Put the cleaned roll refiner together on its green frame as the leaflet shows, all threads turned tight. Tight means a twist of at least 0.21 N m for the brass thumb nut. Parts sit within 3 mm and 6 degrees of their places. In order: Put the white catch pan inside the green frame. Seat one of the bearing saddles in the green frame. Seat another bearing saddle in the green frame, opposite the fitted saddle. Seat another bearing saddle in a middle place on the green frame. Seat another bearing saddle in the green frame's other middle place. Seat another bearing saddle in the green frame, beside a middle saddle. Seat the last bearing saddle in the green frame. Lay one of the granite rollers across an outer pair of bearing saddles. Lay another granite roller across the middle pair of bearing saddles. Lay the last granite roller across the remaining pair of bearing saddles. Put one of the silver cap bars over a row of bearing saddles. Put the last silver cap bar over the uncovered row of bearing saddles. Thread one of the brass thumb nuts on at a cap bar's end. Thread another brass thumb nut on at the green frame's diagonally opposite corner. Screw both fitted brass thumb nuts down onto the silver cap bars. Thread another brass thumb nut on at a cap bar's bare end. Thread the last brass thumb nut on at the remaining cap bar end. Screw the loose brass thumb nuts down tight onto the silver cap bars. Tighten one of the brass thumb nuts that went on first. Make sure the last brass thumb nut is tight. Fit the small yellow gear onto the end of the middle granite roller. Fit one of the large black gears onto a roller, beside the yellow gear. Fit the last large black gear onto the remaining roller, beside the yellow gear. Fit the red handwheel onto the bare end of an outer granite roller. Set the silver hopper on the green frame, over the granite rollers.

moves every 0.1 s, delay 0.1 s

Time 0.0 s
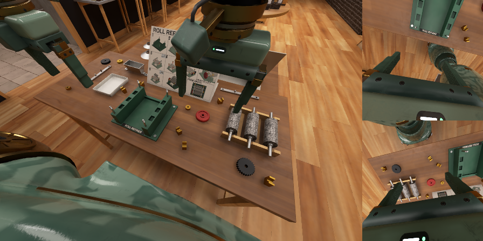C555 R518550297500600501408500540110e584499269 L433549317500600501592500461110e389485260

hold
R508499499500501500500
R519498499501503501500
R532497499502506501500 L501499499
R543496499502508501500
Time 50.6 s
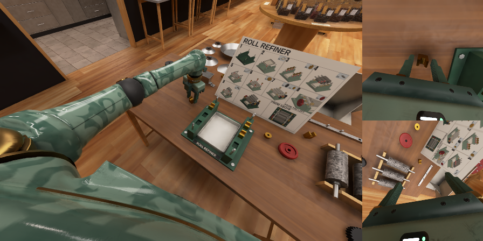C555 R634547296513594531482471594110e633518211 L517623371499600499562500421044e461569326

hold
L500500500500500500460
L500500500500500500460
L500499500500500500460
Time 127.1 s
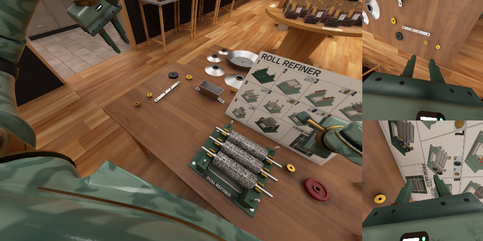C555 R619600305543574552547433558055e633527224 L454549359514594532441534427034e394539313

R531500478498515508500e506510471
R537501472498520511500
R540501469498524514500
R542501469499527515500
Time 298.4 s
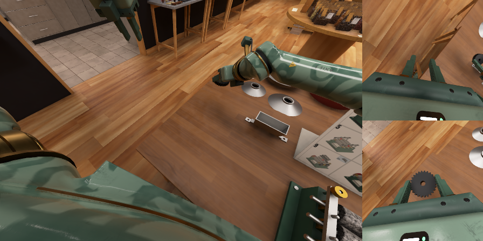C555 R547582364484571569597500523061e602538271 L461548372514594531597493478036e399510310

B497492485
B494486473
B491481463
B489476453
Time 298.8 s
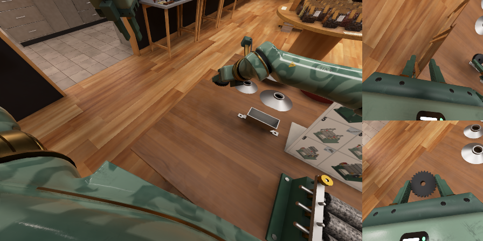C555 R547582364484571569597499523061e601538273 L461548372514594531597493478036e397510309

B487472444
B485468437
B483465432
B482463427
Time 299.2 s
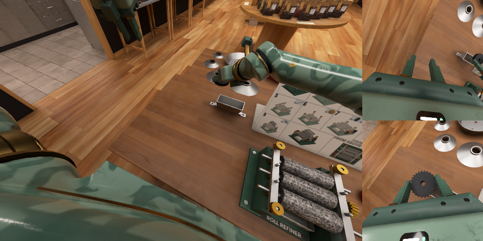C555 R547582364484571569597500523061e599538275 L461548372514594531597493478036e395510309

B481461424
B481461422
B481461423
B482462425
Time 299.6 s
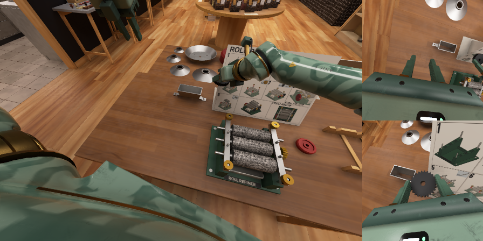C555 R547582364484571569597500523061e599538276 L461548372513594531597493478036e394510309

B483464429
B484467434
B486470441
B488474449
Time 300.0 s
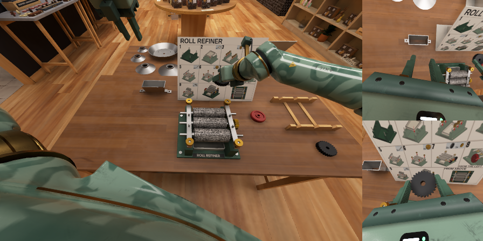C555 R547582364484571569597500523061e599538275 L461548372513594531597494478036e395510309

B490478458
B493483468
B495489479
B498495490
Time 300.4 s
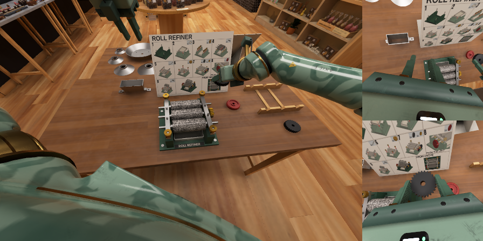C555 R547582364484570569597500523061e601538272 L461547372513594531597494478036e397510310

hold
hold
hold
hold
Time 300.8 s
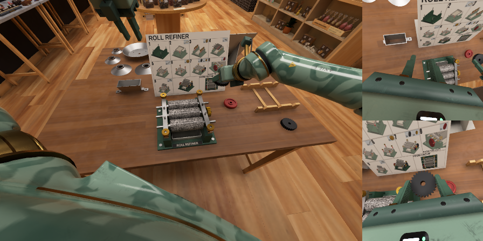C555 R547582364484571569597500523061e602538270 L461548372514594531597493478036e399510310

hold
hold
R499504497495503503500
R500509494490507507500
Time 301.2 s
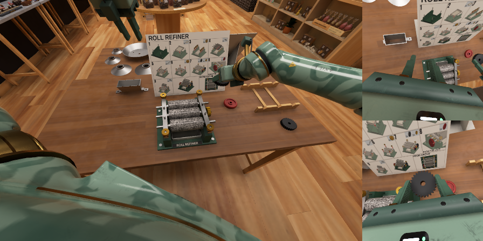C555 R547583363484572567598502521061e602538271 L461548372514594531597493478036e399510310

R500513491485511511500
R499516489481513514500
R498518489478516519500
R496518488476519524500
